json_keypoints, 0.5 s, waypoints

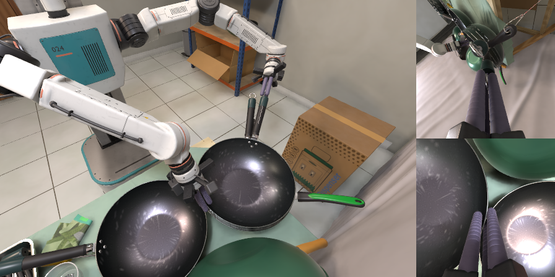R 810 88 118, 41 12 -90, 79 -54 29, 13. L 609 561 207, 51 -79 -34, 19 49 -85, 9. Camera 1013 -45 668, -55 40 -73, 61 80 -1
{"right": {"points": [761.1, 74.4, 226.6, 797.3, 97.2, 113.3, 823.3, 79.3, 122.8]}, "left": {"points": [548.6, 655.5, 248.0, 612.2, 567.6, 194.7, 606.6, 553.4, 219.4]}}

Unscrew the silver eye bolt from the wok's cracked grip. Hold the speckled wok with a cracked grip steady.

{"right": {"points": [760.6, 75.5, 224.6, 801.7, 93.6, 112.8, 818.0, 82.7, 118.9]}, "left": {"points": [550.7, 657.2, 248.0, 607.1, 563.3, 197.8, 618.2, 562.8, 215.7]}}
